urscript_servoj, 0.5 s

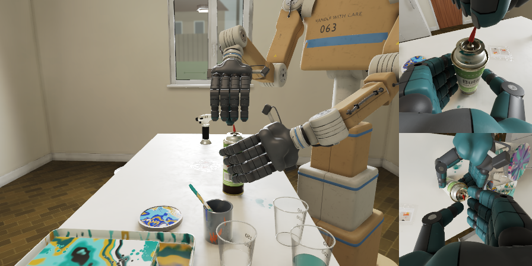R joints 31 -2 88 15 -91 -26, 639 -69 236, 38 33 -87, 66 56 50, 8, tips 0 -18 180, 43 15 184, 14 15 184, -14 15 184, -43 15 184. L joints 36 2 38 73 -56 -5, 647 -27 104, 33 -82 -47, -93 -37 0, 59, tips 0 52 180, 43 -32 183, 14 -33 183, -14 -32 183, -43 -32 183. Torso joints 643. Camera 1227 492 365, -62 -75 -22, -77 64 -1
servoj([0.5475, -0.0380, 1.5317, 0.2643, -1.5835, -0.4609]) # right
rq_move(242) # right
set_thumb([0.000, -0.018, 0.180]) # right
set_index([0.043, 0.015, 0.184]) # right
set_middle([0.014, 0.015, 0.184]) # right
set_ring([-0.014, 0.015, 0.184]) # right
set_little([-0.043, 0.015, 0.184]) # right
servoj([0.6225, 0.0299, 0.6577, 1.2784, -0.9784, -0.0876]) # left
rq_move(159) # left
set_thumb([0.000, 0.052, 0.180]) # left
set_index([0.043, -0.032, 0.183]) # left
set_middle([0.014, -0.033, 0.183]) # left
set_ring([-0.014, -0.032, 0.183]) # left
set_little([-0.043, -0.032, 0.183]) # left
set_torso([0.643])

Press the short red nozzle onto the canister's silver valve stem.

servoj([0.5165, -0.0288, 1.5656, 0.2846, -1.5667, -0.4697]) # right
rq_move(207) # right
set_thumb([0.000, -0.029, 0.180]) # right
set_index([0.043, 0.026, 0.184]) # right
set_middle([0.014, 0.026, 0.184]) # right
set_ring([-0.014, 0.026, 0.184]) # right
set_little([-0.043, 0.026, 0.184]) # right
servoj([0.6213, 0.0302, 0.6595, 1.2793, -0.9786, -0.0894]) # left
rq_move(183) # left
set_thumb([0.000, 0.036, 0.178]) # left
set_index([0.043, -0.025, 0.181]) # left
set_middle([0.014, -0.025, 0.181]) # left
set_ring([-0.014, -0.025, 0.181]) # left
set_little([-0.043, -0.025, 0.181]) # left
